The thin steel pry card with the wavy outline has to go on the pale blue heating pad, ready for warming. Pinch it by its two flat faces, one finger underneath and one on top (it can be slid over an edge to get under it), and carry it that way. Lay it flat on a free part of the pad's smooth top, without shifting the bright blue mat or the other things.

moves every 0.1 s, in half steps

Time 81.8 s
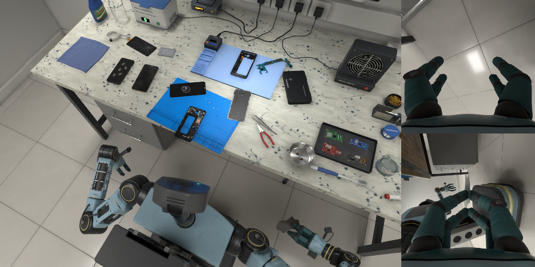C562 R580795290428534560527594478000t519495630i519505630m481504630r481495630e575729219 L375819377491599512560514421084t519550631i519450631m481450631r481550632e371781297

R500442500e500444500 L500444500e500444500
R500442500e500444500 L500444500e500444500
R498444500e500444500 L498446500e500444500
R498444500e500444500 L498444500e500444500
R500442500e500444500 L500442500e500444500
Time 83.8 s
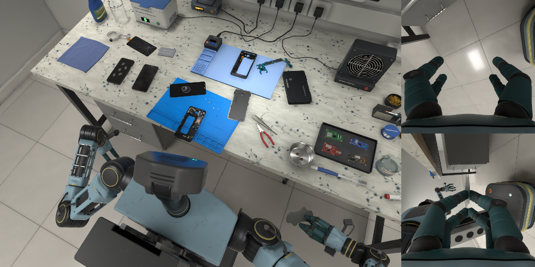C562 R580750290428534560527594478000t519495630i519504630m481504630r481495630e575683220 L375774377492599512560514421084t519550631i519450631m481450631r481550632e372735297

R498470500e505466503 L500470500e501462498
R498478500e502478501 L500480500e502476500
Le500488500
hold
hold
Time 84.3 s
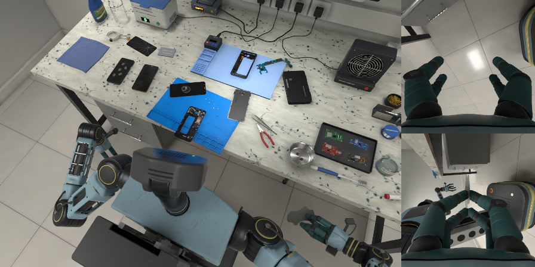C562 R580747290428534560527594478000t519495630i519504630m481504630r481495630e576679220 L375771377492599512560514421084t519550631i519450631m481450631r481550632e372730296

hold
R500498500
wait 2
R500496500 L500496500
R500490500e500490502 L500490500e500490500
R500478500e500478502 L498478500e500478500
R500464500e502462501 L498464500e500464500
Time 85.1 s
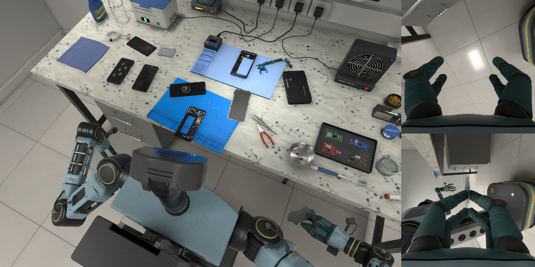C562 R580745290428534560527594478000t519495630i519504630m481504630r481495630e575677220 L375769377491599512560514421084t519550631i519450631m481450631r481550632e372729296

R500450500e500452500 L498450500e500454500
R500436500e495444497 L500438502e499448502
R498434500e495442497 L500436502e499444502
R498436500e498442499 L500436500e498442500
R498440500e500442500 L500440500e500444500
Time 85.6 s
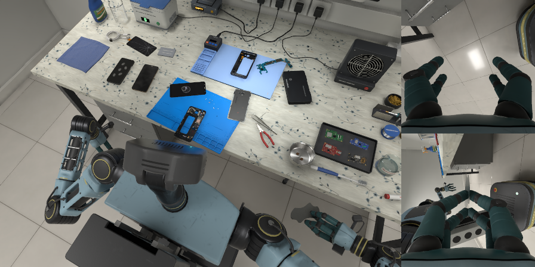C562 R580733290428534560527594478000t519495630i519504630m481504630r481495630e575666220 L375756377491599512560515421084t519550631i519450631m481450631r481550632e372719297

R500442500e500444500 L500442500e500444500
R500442500e500444500 L500444500e500444500
R500444502e502446501 L500446500e500444498
R500444502e500446502 L500446500e500444498
R500444500e500446500 L500446500e500446500
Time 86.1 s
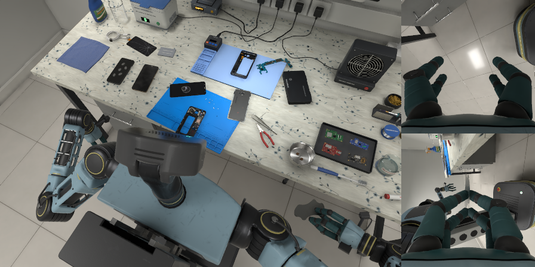C562 R580721290428534560527594478000t519495630i519504630m481504630r481495630e575655220 L375745377491599512560514421084t519550631i519450631m481450631r481550632e371707297

R500448500e500446500 L500448500e500446500
R500448500e500448500 L500448500e500446500
R498448500e502448501 L500448500e502446500
R498444500e500444500 L500444500e500444500
R498444500e500444500 L498444500e500444500
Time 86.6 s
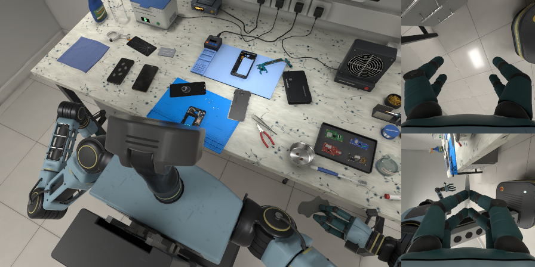C562 R580710290428534560527594478000t519495630i519504630m481504630r481495630e575644220 L375734377491599512560514421084t519550631i519450631m481450631r481550632e372696297

R500444500e500444500 L498444500e500444500
R500444500e502446501 L498446500e500444500
R500450500t499526483i501458457e505448503 L500452502e501444498
R500462500e507456504 L500464502e501452498
R500478500 L500478500e501468498
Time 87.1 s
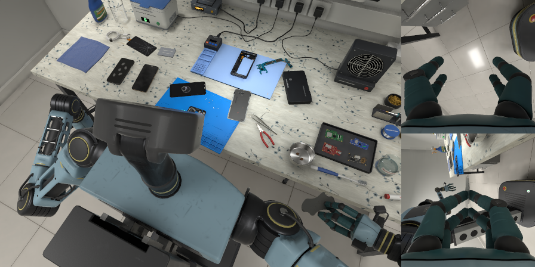C562 R580701290428534560527594478000t518495630i519504630m481504630r481495630e575633220 L375725378492599512560514421084t519550631i519450631m481450631r481550632e372685297

hold
hold
hold
hold
R495498528500502500500
R488498559498504499500
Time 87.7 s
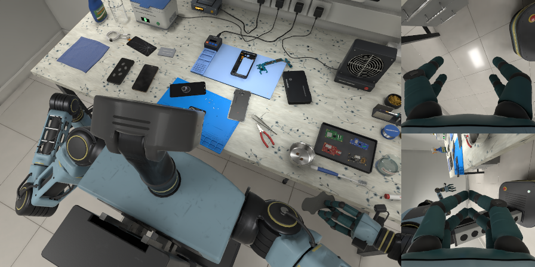C562 R580700292428534560527594478000t518495630i519504630m481504630r481495630e576632220 L375724377492599512560514421084t519550631i519450631m481450631r481550632e372683296

R481500598498506499500
R477500623497508497500
R475500638497510497500
R474500645497510497500
R474500645497510497500
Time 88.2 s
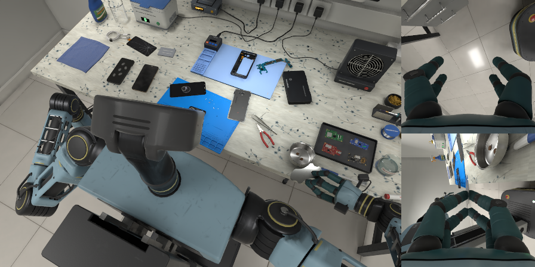C562 R575701317431537563527593474000t518495630i519504630m481504630r481495630e582636226 L375724377491599512560514421084t519550631i519450631m481450631r481550632e372683296

R473500647497512495500
R473500647497512495500
R473500647497512495500
R473500647497512497500
R473498647497512497500
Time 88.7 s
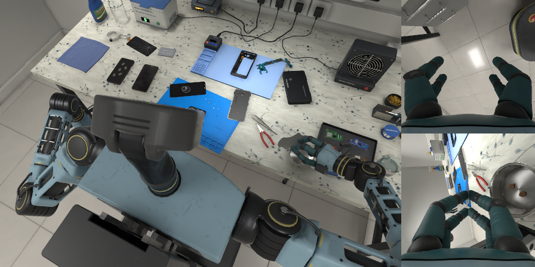C562 R570702346437541565528591470000t518495630i519504630m481504630r481495630e592645240 L375724377491599512560514421084t519550631i519450631m481450631r481550632e372683296

R473498649497512497500
R473498649497512495500
R473500647497512495500
R473500645497512497500e514532620
R473500639497512497500
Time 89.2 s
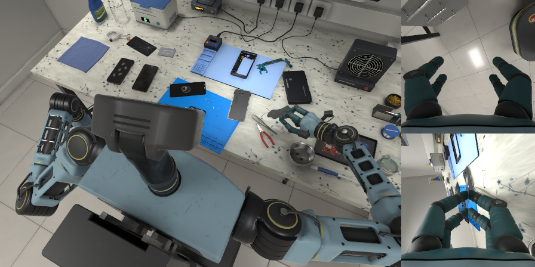C562 R564702376442544568528590465000t518495630i519504630m481504630r481495630e597655262 L375724378491599512560514421084t519550631i519450631m481450631r481550632e372683296

R475500632497510495500
R478502625497510495500
R478504619497510495500
R479508613497510495500
R481510604497508495500
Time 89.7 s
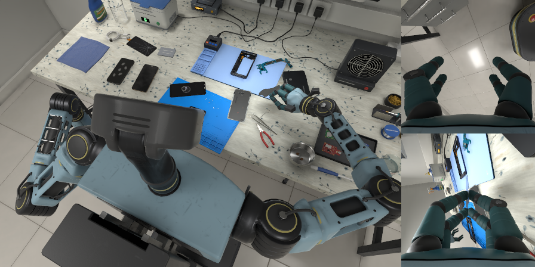C562 R559704401447548570528588461000t518495630i519504630m481504630r481495630e595658286 L375724378491599512560514421084t519550631i519450631m481450631r481550632e372683296

R483514595497508495500
R485518588497508495500
R485528578495506495500
R487534571495506495500
R487538565492504494500
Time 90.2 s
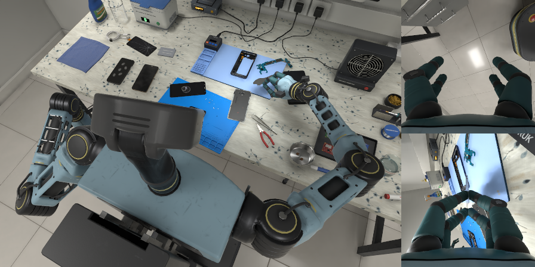C562 R556709418451552570529586457000t518495630i519504630m481504630r481495630e587660304 L375724378491599512560514421084t519550631i519450631m481450631r481550632e372683296

R490540560492504494500
R490538552492504494500
R492534543492504492500
R493532531487504491500
R497528519485502489500
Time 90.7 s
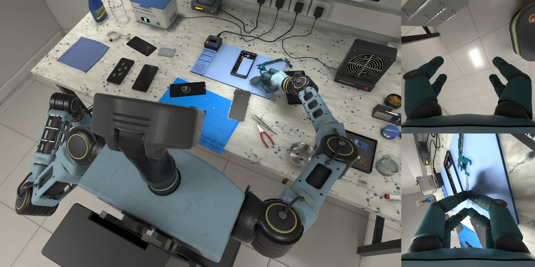C562 R554716427455559567532581451000t518495630i519504630m481504630r481495630e577663316 L375724378492599512560514421084t519550631i519450631m481450631r481550632e372683296

R498526509483502488500
R501524504483502488500
R502520500483502488500
R500518498485500489500
hold
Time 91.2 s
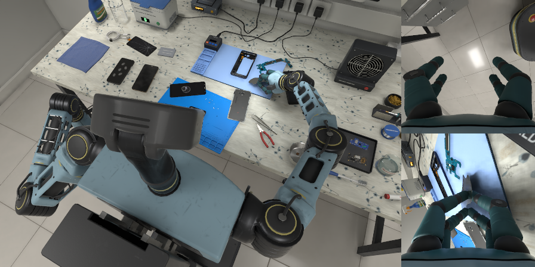C562 R554721428460569560538572442000t518495630i519505630m481504630r481495630e572660321 L375724378492599512560514421084t519550631i519450631m481450631r481550632e372683296

hold
hold
Rt501525484i500457456
hold
hold
Rt500514493i500473481m500477485r500523485
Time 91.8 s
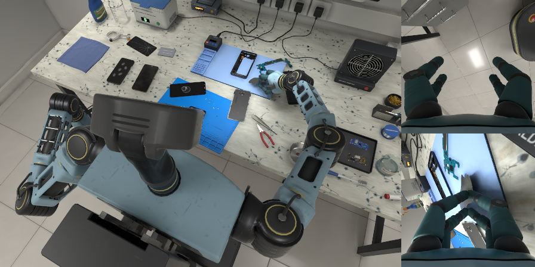C562 R554721428461570560539571441000t519495630i519505631m481504630r481495630e571660322 L375724378492599512560514421084t519550631i519450631m481450631r481550632e372683296

R500500498t499500500i500501500m500501500r500501500
Rt500498500i500502500m500502500r500498500
R500498498t500496500i500503500m500504500r500496500
R501494496t500496500i500502499
hold
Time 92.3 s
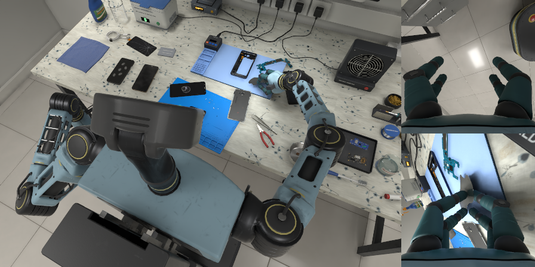C562 R554721428461570559539571441003t518491630i519510631m481509630r481491630e571660322 L375724378492599512560514421084t519550631i519450631m481450631r481550632e372683296

R502494493
R504496491r500499500
R509494485
R515492478
R519486468
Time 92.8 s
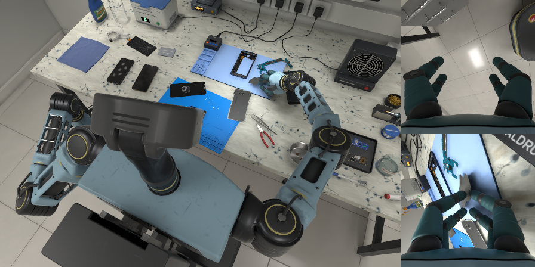C562 R556720426461570559539571441004t518490630i519510631m481509630r481490630e574659320 L375724378492599512560514421084t519550631i519450631m481450631r481550632e372683296

R523476461e542474469
R529456451i500502500m500502500r500499500
R533438444t500498500r500498500
R539420434498500500500t500498501m500503501r500498501
R542408430t500498501r500498501
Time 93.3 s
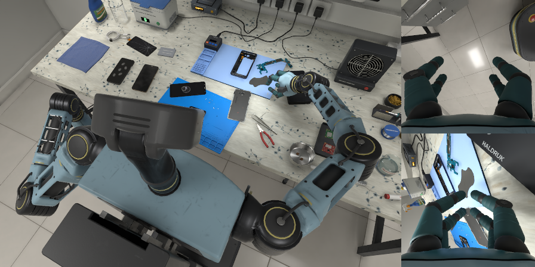C562 R562710416462571560539571441008t518488630i519512631m481512631r481488631e584651311 L375724378492599512560514421084t519550631i519450631m481450631r481550632e372683296

R546402427
R542404430i500501500
R530430447t500499500
R517462469
hold
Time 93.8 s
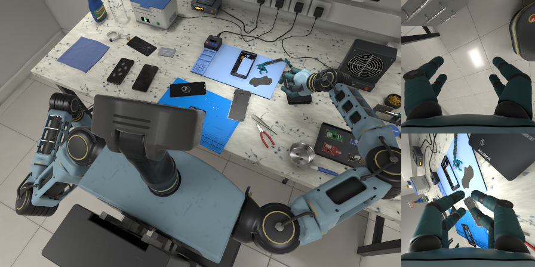C562 R569696405461571559539571441010t518487631i519513631m481512631r481488631e592642298 L375724377492599512560514421084t519550631i519450631m481450631r481550632e372683296

hold
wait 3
R500498498
R499498496
hold
hold
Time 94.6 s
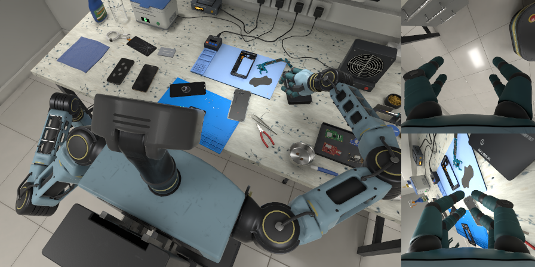C562 R569695405461571559539571441010t518487631i519513631m481512631r481488631e592642297 L375724378492599512560514421084t519550631i519450631m481450631r481550632e372683296

hold
hold
hold
hold
hold
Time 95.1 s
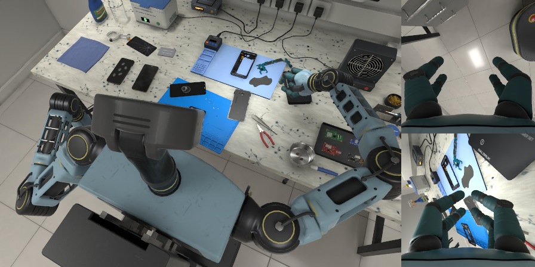C562 R569695405461571559539571441010t518487631i519513631m481512631r481488631e592642297 L375724378492599512560514421084t519550631i519450631m481450631r481550632e372683296

hold
hold
hold
hold
hold
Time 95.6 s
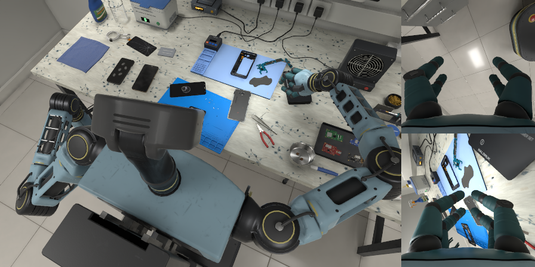C562 R569695405461571559539571441010t518487631i519513631m481512631r481488631e592642297 L375724378492599512560514421084t519550631i519450631m481450631r481550632e372683296

done
